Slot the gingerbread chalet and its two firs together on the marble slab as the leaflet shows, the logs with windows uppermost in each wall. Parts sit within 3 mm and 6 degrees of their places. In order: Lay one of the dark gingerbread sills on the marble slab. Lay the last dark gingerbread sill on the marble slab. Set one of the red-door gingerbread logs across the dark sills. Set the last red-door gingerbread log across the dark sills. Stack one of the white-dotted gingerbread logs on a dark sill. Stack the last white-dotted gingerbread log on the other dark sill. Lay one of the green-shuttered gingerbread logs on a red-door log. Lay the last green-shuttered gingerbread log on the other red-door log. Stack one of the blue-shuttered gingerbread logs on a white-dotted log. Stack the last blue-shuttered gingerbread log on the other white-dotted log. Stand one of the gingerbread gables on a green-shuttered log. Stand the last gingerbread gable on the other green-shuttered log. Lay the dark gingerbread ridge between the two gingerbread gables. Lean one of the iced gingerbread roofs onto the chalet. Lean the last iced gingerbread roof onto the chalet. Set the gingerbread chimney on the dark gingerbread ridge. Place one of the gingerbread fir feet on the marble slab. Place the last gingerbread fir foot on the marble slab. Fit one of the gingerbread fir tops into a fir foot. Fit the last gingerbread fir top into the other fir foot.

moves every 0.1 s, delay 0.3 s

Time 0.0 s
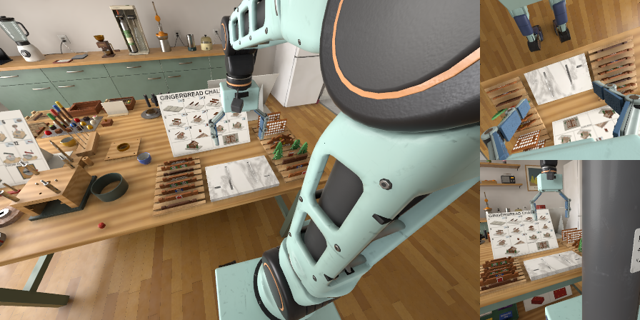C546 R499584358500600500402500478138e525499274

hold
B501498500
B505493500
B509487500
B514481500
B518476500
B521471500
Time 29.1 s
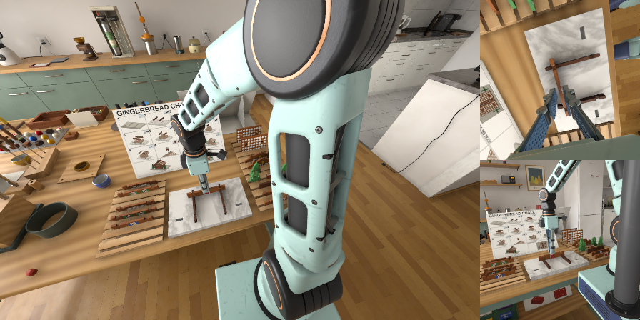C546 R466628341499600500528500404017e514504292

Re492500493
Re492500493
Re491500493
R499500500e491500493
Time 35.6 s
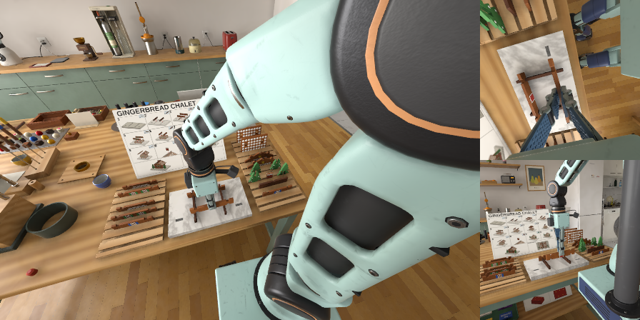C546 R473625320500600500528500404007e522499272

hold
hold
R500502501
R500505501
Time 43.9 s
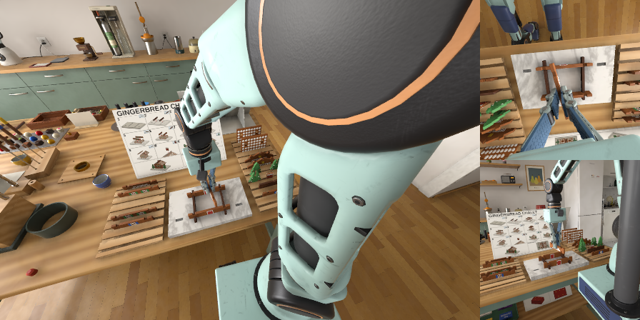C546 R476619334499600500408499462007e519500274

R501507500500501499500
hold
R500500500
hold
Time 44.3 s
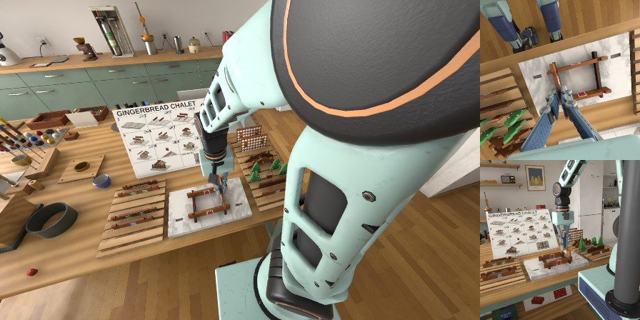C546 R483624335500600500404500472007e518500275

hold
hold
R499500500
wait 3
R500502500
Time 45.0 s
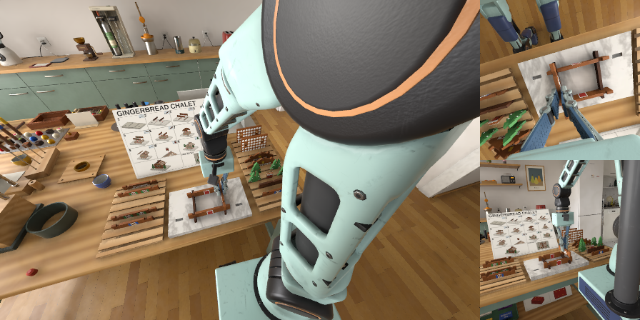C546 R482624335500600500404500472007e517500275

R500504500500500499500
R500507500
R500508500
R500507500
R500506500
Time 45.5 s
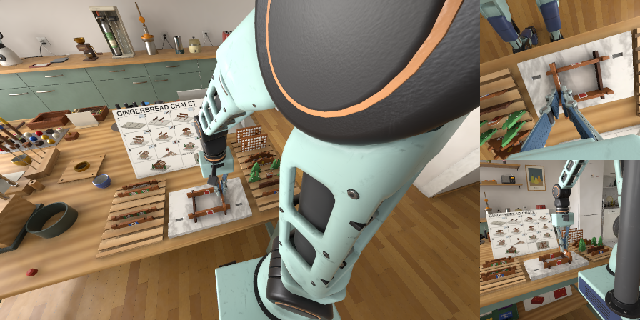C546 R482626335501600500404501472007e515500275

R500506500e492502499
R500505500
R499503500
hold
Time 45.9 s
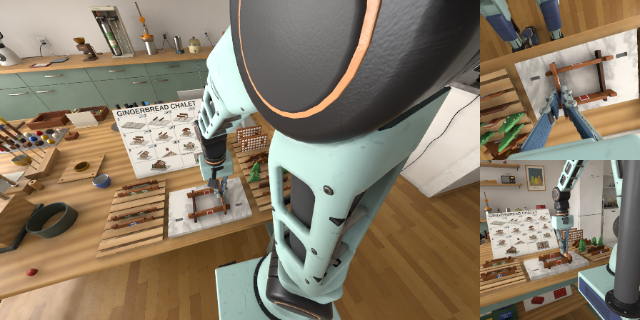C546 R482629335501600500404501473007e512501276

hold
R500501500500500500510
hold
hold
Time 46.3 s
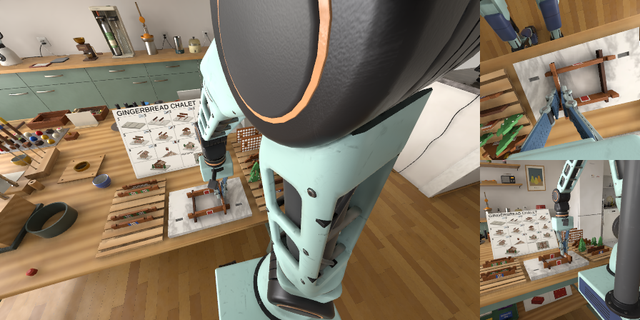C546 R482629335501600500404501473007e511501276

hold
R500494500
R500484500
R494477501500503500503
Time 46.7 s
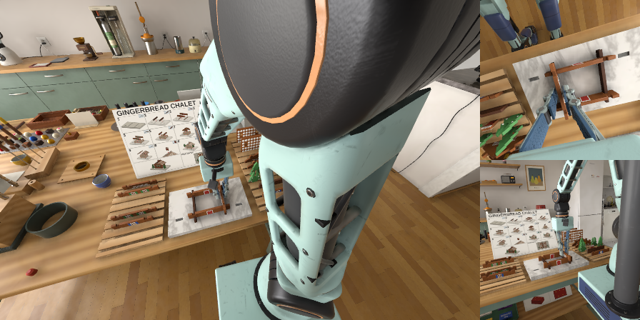C546 R482630335501600500404501473017e511501276

R484476503500507500500
R473479505500512500500
R465486507500516500500
R461491508500519500500
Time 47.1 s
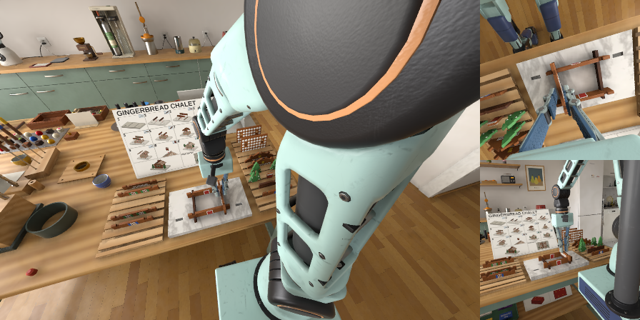C546 R481624335501600500403501474017e516500274

R461495507500519500500
R463497507500519500500
R463498507500519501500
R463499507500519501500e468511500
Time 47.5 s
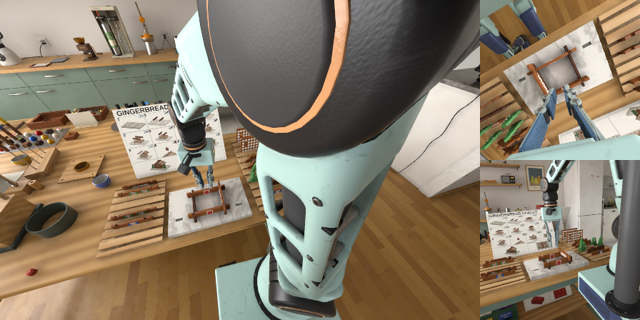C546 R465616338501600500400501501020e505502275

R463500507500519501500
R463502507501519500500
R464502507501519500500
R464502506500519501500
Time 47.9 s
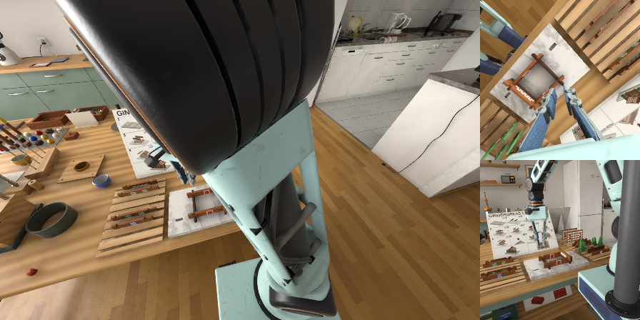C546 R448616341501600500405501530020e490508276

R464503507500519501500
R465504507500519501500
R465505507501518501500
R464505508501519501500
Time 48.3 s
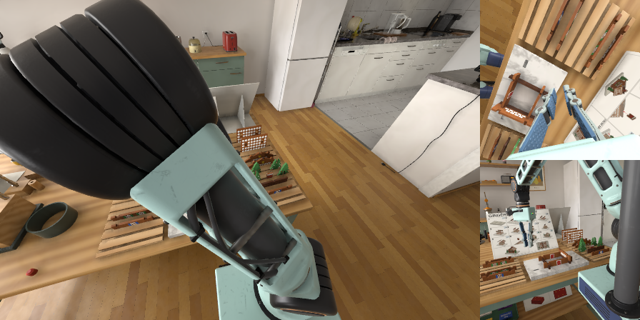C546 R434616343501600500415501553020e480513277

R463506507500519501500
R462507507500519501500
R461508507501519501500
R462510508501518501500e476531510
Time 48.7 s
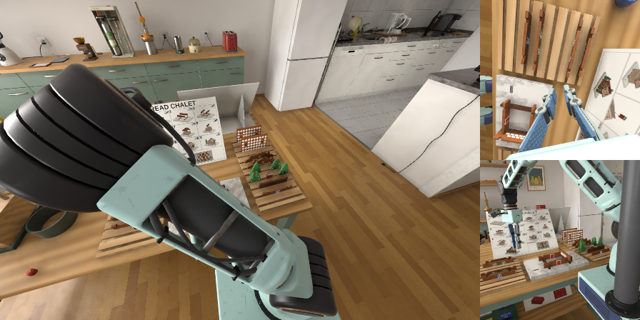C546 R416619347501600500437501578020e466525281

R464513508500517501500e478533512
R471515506500514501500
R483515504500509501500
R492510501
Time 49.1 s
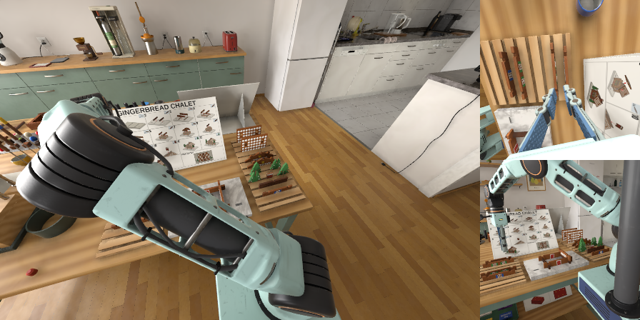C546 R400623350501600500461500592020e455539286

hold
R500501500
hold
R500500500
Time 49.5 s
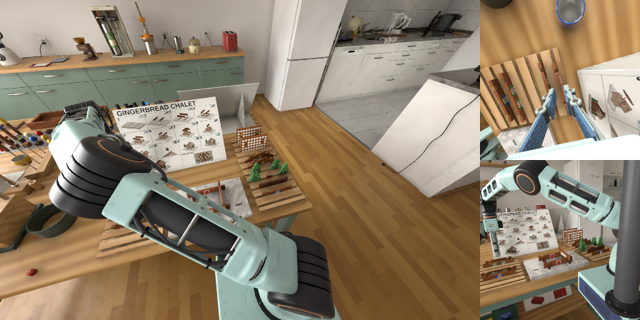C546 R393628351500600500472500596020e452545288

R500505501501500500500
R501515502
R501520501501500500500
R501519501
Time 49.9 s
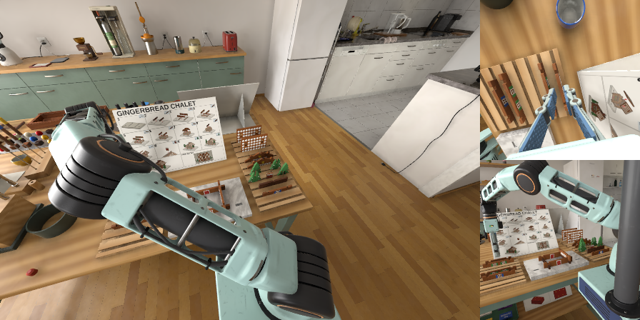C546 R393628351500600500472500596020e452545288

R500513500
hold
hold
R500500500500500501480
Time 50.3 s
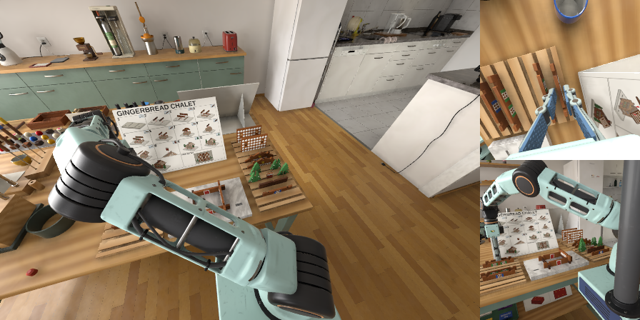C546 R393636352500600501472499596020e451547287

R500500500
hold
hold
hold
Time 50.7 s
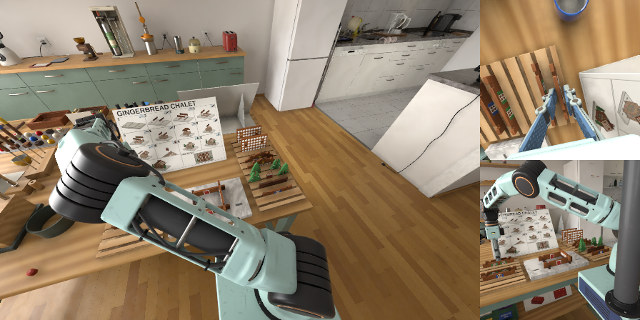C546 R393637352499600501472499596018e451547287

hold
R500498500
R500491500
R501482500500499500500
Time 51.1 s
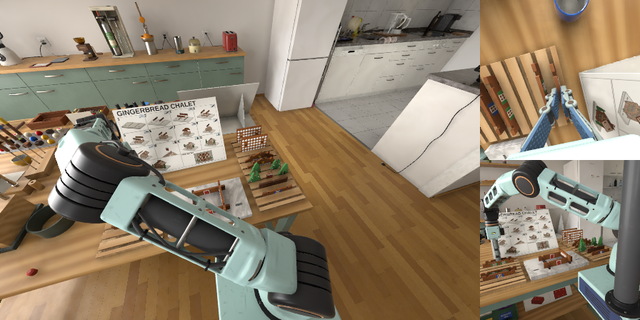C546 R393637352499600501472499596007e451547287

R504479498500497500500
R509480496500494499500
R517483493500489499500
R524486491500484500500
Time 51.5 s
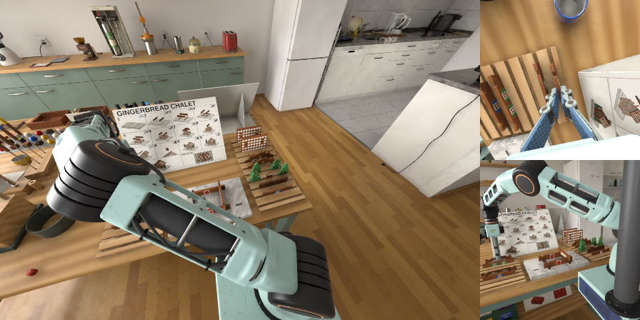C546 R394632352499600501471498596007e453543287

R527489489500482500500
R525492489500482499500
R525493490500482499500e515481489
R525494490499482499500
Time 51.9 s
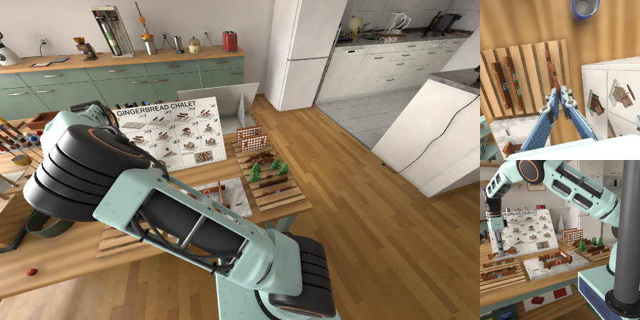C546 R400626349498600501456498590007e457536283

R525494490499482499500
R523495490500482499500
R523496490500482499500
R524496491500483499500
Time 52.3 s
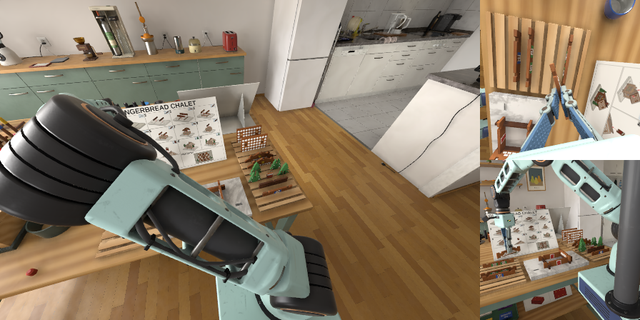C546 R413622344499600501430498572007e467523278

R524496491500483500500
R524497490500482500500
R524497490500482499500
R524497490499482499500
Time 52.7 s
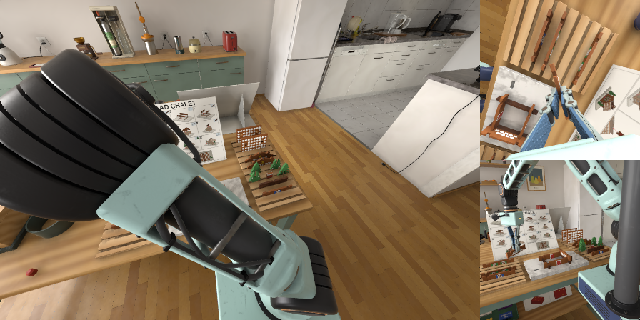C546 R423620340499600501414498551007e477515275

R524498491499482499500
R524499491500482499500
R525499490500482500500
R525499489500482500500
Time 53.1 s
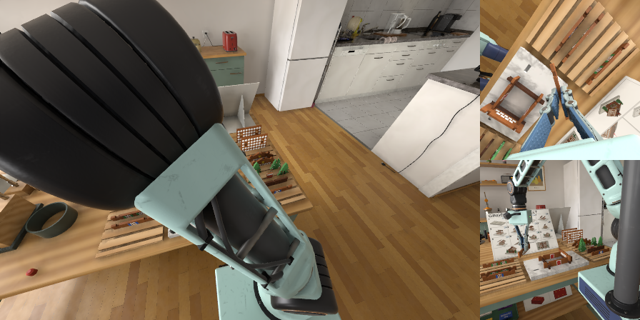C546 R434619335499600500403499525007e487509274

R526500490500482499500
R525502490500482499500
R524506490499484499500
R522509491499486499500
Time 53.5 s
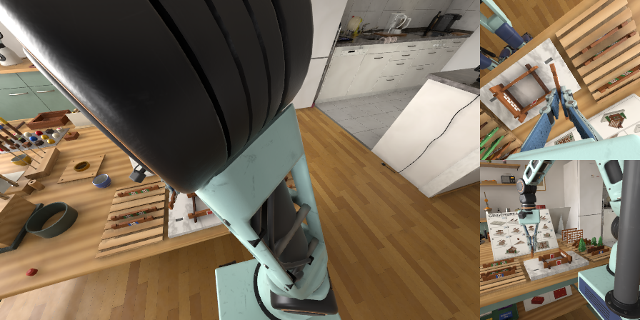C546 R445619331499600501400499497007e498504273

R514511495500491499500
R506511498500496500500
R501507499
R500503500
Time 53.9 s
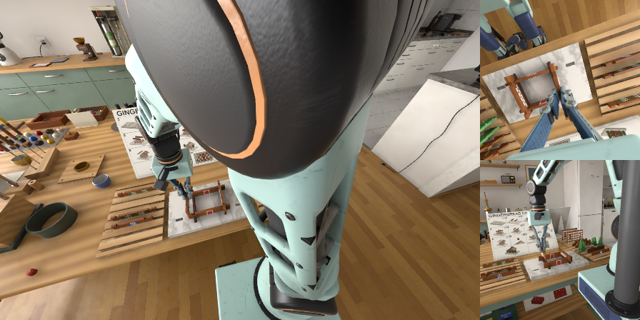C546 R455622327500600500404500474007e505502273

hold
hold
R500502501
R500504501
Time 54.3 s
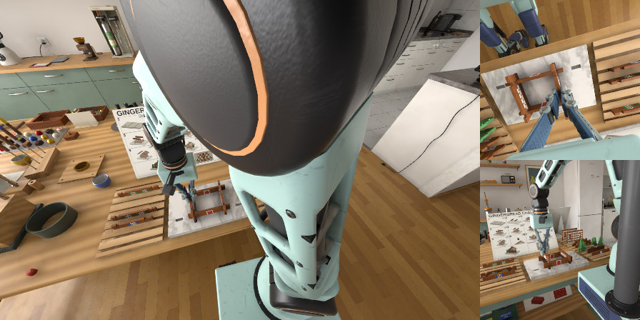C546 R456624327499600500404499472007e504503274

R500507501
R500508500
R500507500
R500506500
